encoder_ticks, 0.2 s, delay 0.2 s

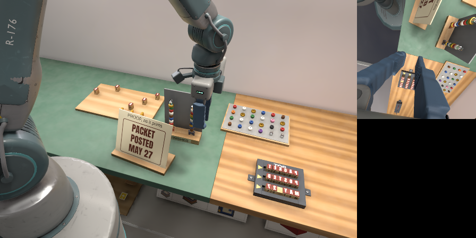R joints 54 20 120 0 39 53, 298 -363 228, 1 -1 -100, 96 -29 1, 26. Torso joints 294. Base. Camera -249 -298 686, 76 0 -65, 2 -100 2
2660,2272,3416,2053,2495,2648,26,294,0,0,2048

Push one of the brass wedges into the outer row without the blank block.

2486,2217,3426,2053,2548,2821,26,294,0,0,2048
